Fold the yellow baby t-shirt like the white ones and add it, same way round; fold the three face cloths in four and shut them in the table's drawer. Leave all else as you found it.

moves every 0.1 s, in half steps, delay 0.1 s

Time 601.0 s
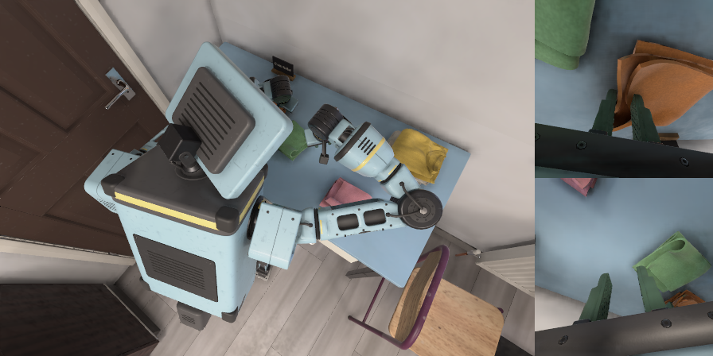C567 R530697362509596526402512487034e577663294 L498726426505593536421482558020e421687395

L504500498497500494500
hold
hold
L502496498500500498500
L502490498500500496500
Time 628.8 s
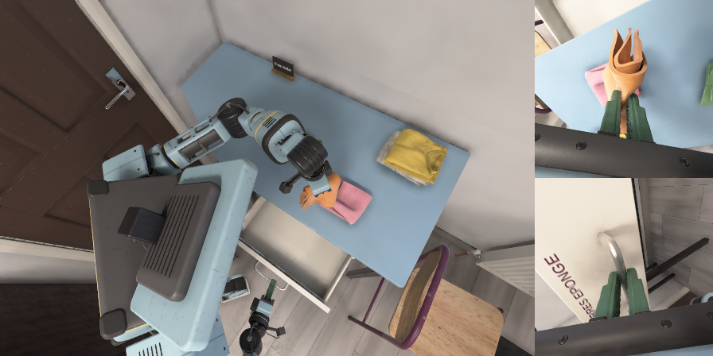C567 R479761253531545584473589463011e469695142 L522685319520598502470504595009e462661369

R487504487
R487504485
R487504485
R487504487
R487502487
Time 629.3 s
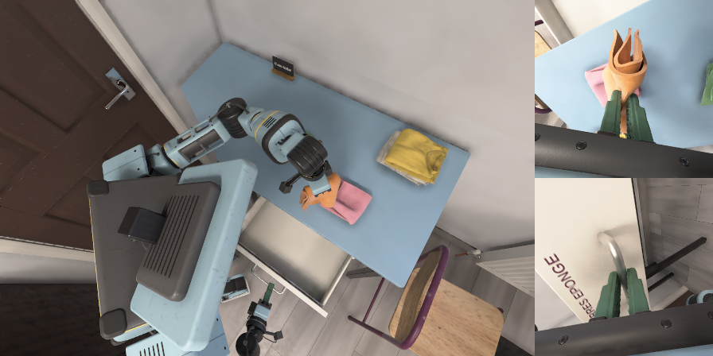C567 R477761250531545584473589463011e467693140 L522685319520598502470505595009e462661369

R487502485
R487502485
R487502487
hold
R494502497
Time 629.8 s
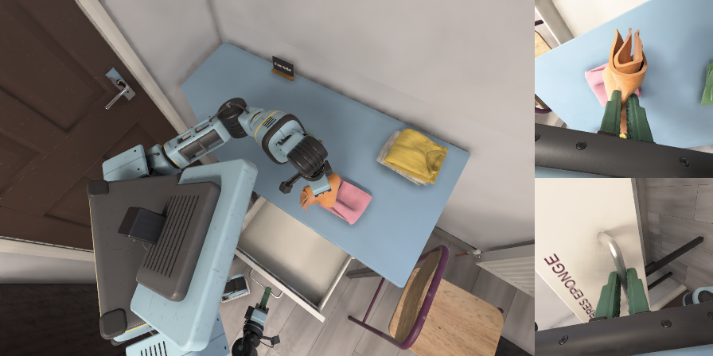C567 R475761246531545584473589463011e466690139 L522685319520598502470505595009e462661369

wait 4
R500500500500500500500
hold
hold
hold
R500500500500500500523
hold
hold
hold
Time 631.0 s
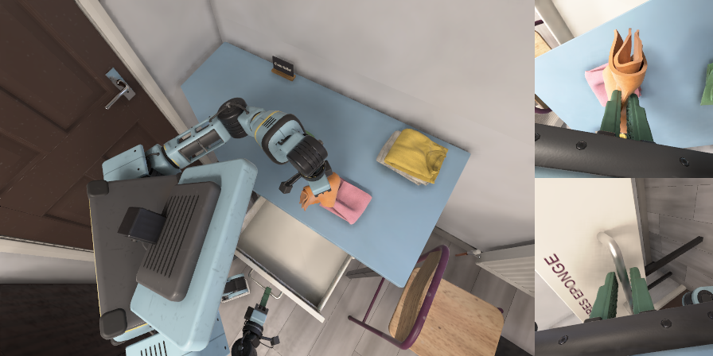C567 R474761246531545584472589463025e466690139 L522685319520598502470505595009e462661369

hold
hold
R491498487498500502500
R481496472
R479496466
R485496469
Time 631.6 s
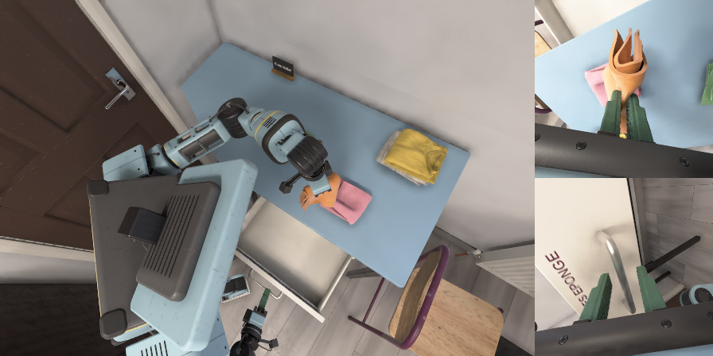C567 R472760243531546583472588462034e465687138 L522685319520598502470505595009e462661369

R496498472
R502500478
R510504479494506497500
R518508478487514493500
R526512476483518493500
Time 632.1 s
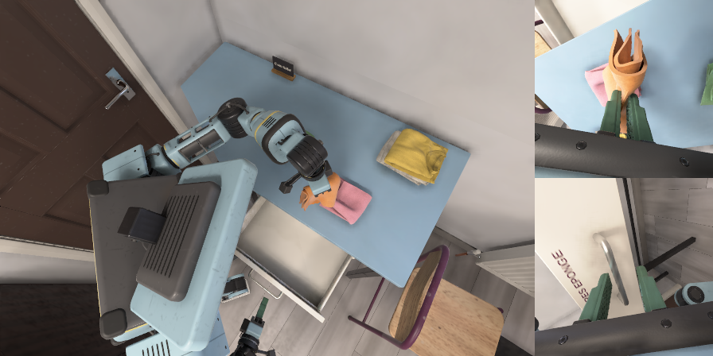C567 R472760236532547582472588461034e464680137 L522685319520598502470505595009e462661369

R532516471481520494500
R537520467481520492500
R541522464481518492500
R545522462483518493500
R547520462483520493500
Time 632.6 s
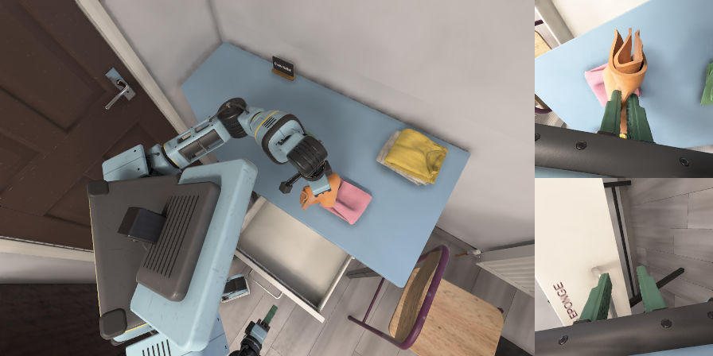C567 R480765228549556567470583452034e464680137 L522685319520598502470505595009e462661369

R545518464481520492500
R543516464481518492503
R539512464483518493500
R537508469486520495500
R536502471492526501500
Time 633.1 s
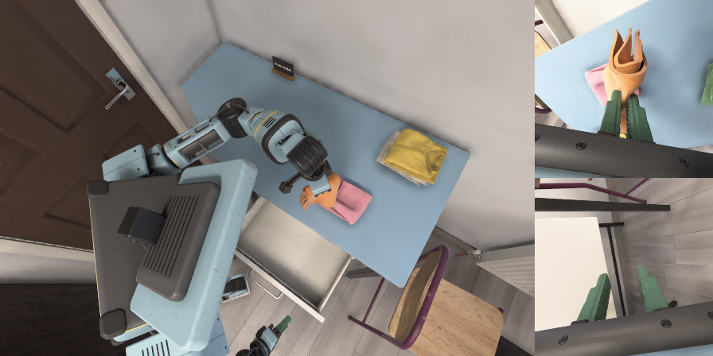C567 R492769218563562547466576445037e464681137 L522685319520598502470505595009e462661369

R536498471501534508500
R536494471507536511500
R534492473507536511500
R536488473507538511500
R536486473507538511500
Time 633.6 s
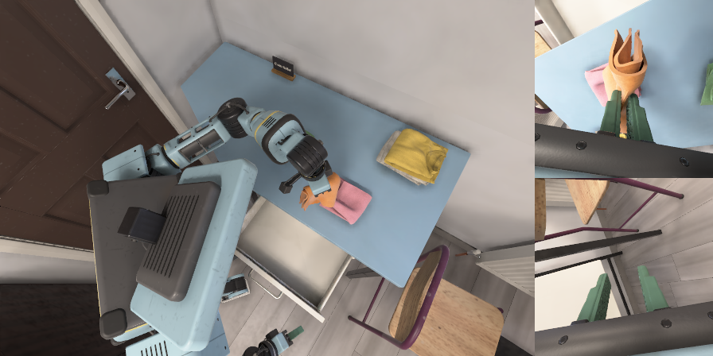C567 R502769210569567528447573457037e465681137 L522685319520598502470504595009e462661369

R536482473509536511500
R536480473509536511503 L500500500500500500500
R534478475507536513500 L496500496500494500500
R534476477507536513500 L489500493498486502500
R534474477507536511500e500492502 L483500487498482502500e494476503
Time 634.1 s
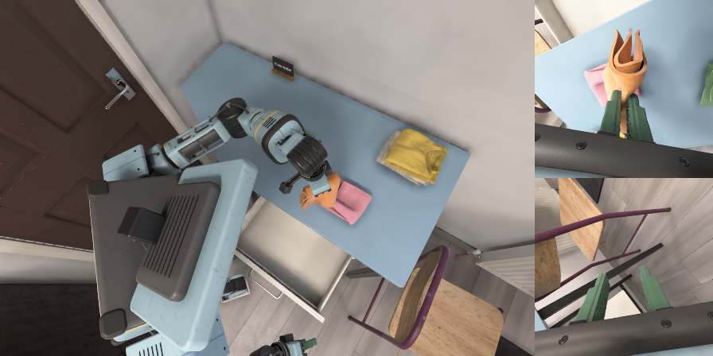C567 R511764203567573509428568484040e465677137 L522685319520598502468504595009e462661369

R532472477507536511500 L476500482498482502500e490466505
R528470479507536511500 L470500477498482502500e488464505
R527472484507538511500 L465502471496482502500e492470501
R525472488507538511500 L461502467496482502500e496476496
R519472490507534511500 L463502469498482502500e497482494
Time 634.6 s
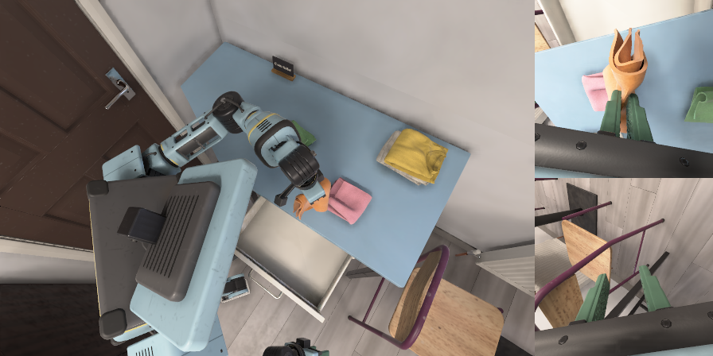C567 R520756198559580493421560515040e466675137 L515686313518598503453506588009e460654370

R509482493505520508500 L476502480e498486496
R504494498
hold
hold
L500500500498498500500
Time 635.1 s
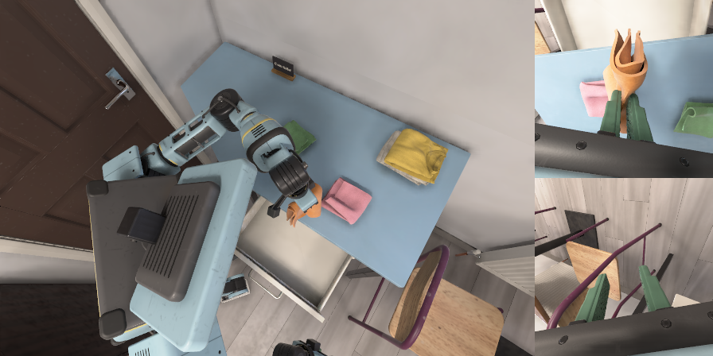C567 R522753196553584486421554530040e467676138 L510686309517598504446506584009e460651369

hold
hold
R506486497503516506500 L485500485500492502500
R512474497507530511503 L469502471498484502500
R512468499507536513500 L465502463498482502500
